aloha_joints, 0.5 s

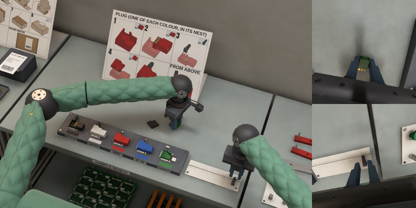R joints 116 62 -110 114 102 -88 50, 691 -350 52, 0 0 -100, -1 -100 0, 20. L joints 94 17 -88 81 93 -93 -42, 861 -67 18, 0 0 -100, -96 26 0, 26. Torso joints 462. Base. Camera -426 -402 1532, 65 21 -73, 36 -93 5
[1.643, 0.299, -1.539, 1.406, 1.625, -1.627, -0.727, 0.24, 2.024, 1.086, -1.915, 1.994, 1.775, -1.537, 0.875, 0.18, 0.462, 0.000, 0.000, 0.000]

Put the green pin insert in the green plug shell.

[1.696, 0.307, -1.522, 1.492, 1.678, -1.661, -0.572, 0.13, 2.024, 1.086, -1.915, 1.994, 1.775, -1.537, 0.875, 0.18, 0.463, 0.000, 0.000, 0.000]
